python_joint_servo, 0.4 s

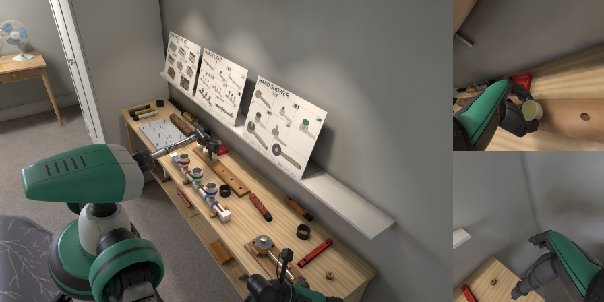R joints -10 61 45 122 44 -73 95, 499 -501 269, 72 25 -64, 34 -94 1, 96, tips 15 -12 123, 21 106 124, 4 106 125, -13 107 122, -28 104 102. L joints 76 36 -46 41 37 -61 32, 719 462 64, 1 0 -100, -85 -52 -1, 38, tips 15 -19 125, 24 -72 126, 7 -72 126, -10 -40 66, -22 -39 60. Torso joints 216. Base. Camera 9 -760 1096, 45 68 -58, 84 -54 1
right.servo_j([-0.176, 1.072, 0.788, 2.133, 0.759, -1.268, 1.663])
right.gripper.move(0.096)
right.move_thumb(0.015, -0.012, 0.123)
right.move_index(0.021, 0.106, 0.124)
right.move_middle(0.004, 0.106, 0.125)
right.move_ring(-0.013, 0.107, 0.122)
right.move_little(-0.028, 0.104, 0.102)
left.servo_j([1.328, 0.625, -0.806, 0.707, 0.640, -1.058, 0.560])
left.gripper.move(0.038)
left.move_thumb(0.015, -0.019, 0.125)
left.move_index(0.024, -0.072, 0.126)
left.move_middle(0.007, -0.072, 0.126)
left.move_ring(-0.010, -0.040, 0.066)
left.move_little(-0.022, -0.039, 0.060)
torso.move(0.216)
base.move(0.000, 0.000, 0.000)

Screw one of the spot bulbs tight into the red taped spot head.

left.gripper.move(0.021)
left.move_thumb(0.019, -0.061, 0.108)
left.move_index(0.022, -0.054, 0.120)
left.move_middle(0.006, -0.055, 0.118)
left.move_ring(-0.010, -0.040, 0.062)
left.move_little(-0.020, -0.040, 0.056)
